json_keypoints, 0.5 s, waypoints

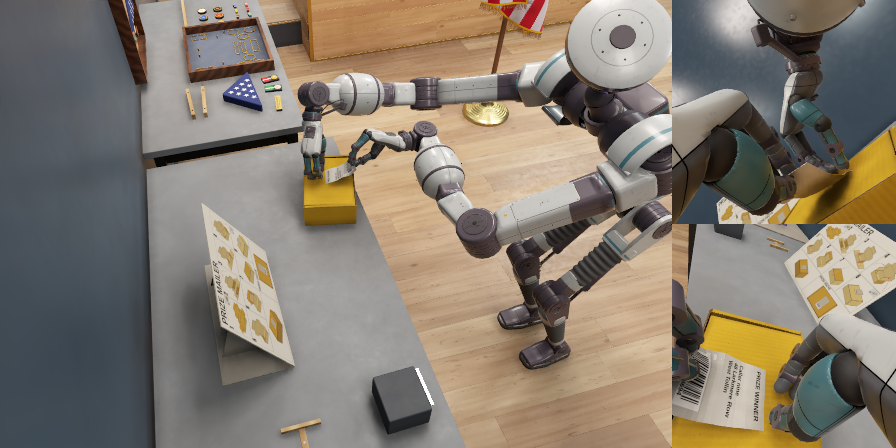R 860 -333 109, -10 9 -99, 54 84 2, 17, tips 21 40 154, 30 76 154, 6 80 156. L 746 -304 147, 81 20 -55, -58 10 -81, 0, tips 22 -47 152, 29 -63 154, 6 -66 153. Base. Camera 1151 1022 1303, -17 -67 -72, -96 27 -2
{"right": {"points": [872.4, -343.1, 227.6, 850.0, -348.3, 108.4, 869.8, -317.4, 109.0], "thumb": [21.3, 40.4, 153.6], "index": [29.6, 75.6, 154.1], "middle": [6.0, 79.5, 156.0]}, "left": {"points": [648.8, -328.6, 213.7, 740.1, -303.2, 139.4, 751.6, -305.2, 155.6], "thumb": [21.6, -47.0, 152.0], "index": [29.3, -62.8, 153.7], "middle": [6.0, -65.8, 153.4]}, "base": [0.0, 0.0, 0.000]}

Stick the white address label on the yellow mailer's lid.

{"right": {"points": [882.3, -341.7, 223.9, 857.6, -348.3, 105.0, 879.1, -314.7, 105.4], "thumb": [21.4, 39.9, 153.5], "middle": [5.4, 85.6, 158.3]}, "left": {"points": [645.2, -327.9, 252.3, 740.3, -303.0, 182.7, 751.0, -304.9, 199.5], "thumb": [22.7, -56.1, 149.2], "index": [29.5, -57.3, 151.6], "middle": [5.8, -62.4, 152.3]}, "base": [0.1, 0.0, 0.000]}
